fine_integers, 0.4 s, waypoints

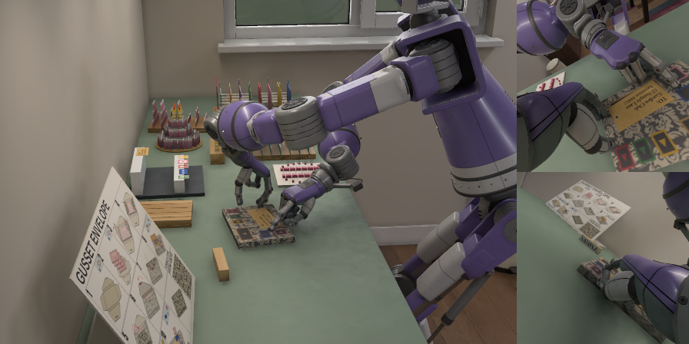R 377 198 -4, 28 28 -92, 67 63 39, 0, tips 33 78 94, 29 112 120, 5 40 64, -10 38 59. L 491 131 37, 15 11 -98, 81 55 19, 40, tips 15 -20 124, 24 -74 125, 6 -74 125, -10 -40 66. Base. Camera 132 1612 730, 21 -90 -37, -98 -22 -1
37730,19842,-351,11595,27040,5649,0,3304,7841,9418,2851,11192,12049,517,3970,6429,-974,3799,5903,49082,13119,3653,14303,26907,2574,3980,1471,-1957,12445,2384,-7439,12544,637,-7435,12522,-970,-3994,6580,0,0,0

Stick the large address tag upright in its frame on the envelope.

37869,19491,-1765,11781,27236,4770,0,3304,7841,9496,2614,8738,12650,520,3972,6422,-973,3805,5905,49011,13636,3443,14290,26902,2589,4016,1546,-1990,12448,2466,-7455,12554,669,-7488,12560,-975,-4057,6557,0,5,1
